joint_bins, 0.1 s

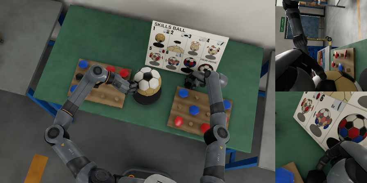R joints 67 24 -55 22 107 -58 -25, 720 -160 795, -29 35 -89, 88 47 -10, 17, tips 17 23 123, 26 69 125, 6 44 75, -13 40 67. L joints 49 66 -53 78 -34 73 37, 584 153 1000, 44 -60 -67, 69 70 -19, 14, tips 17 -25 123, 25 -67 125, 6 -44 75, -13 -40 67. Torso joints 627. Base. Camera 103 66 2334, 32 5 -95, 14 -99 0

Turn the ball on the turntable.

128 128 127 129 129 128 128 44 128 128 128 128 128 128 128 128 128 128 128 128 128 128 128 128 128 128 128 37 128 128 128 128 128 128 128 128 128 128 128 128 128 128 128 128
